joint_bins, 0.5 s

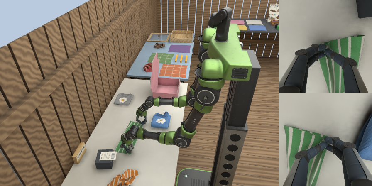R joints -2 4 82 12 -45 161, 561 -188 24, 3 0 -100, -96 -27 -3, 0, tips 0 -4 141, 12 6 144, -12 6 144. L joints -9 11 73 9 -43 166, 596 126 23, 4 0 -100, 95 -32 4, 0, tips 0 6 142, 12 -6 144, -12 -7 144. Torso joints 736. Base. Camera 152 1161 1299, 24 -79 -56, -97 -24 -7

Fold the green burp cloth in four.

128 124 133 128 127 128 41 128 104 138 128 148 136 128 147 135 128 124 133 128 127 129 42 128 151 138 128 108 134 128 108 135 128 128 128 128
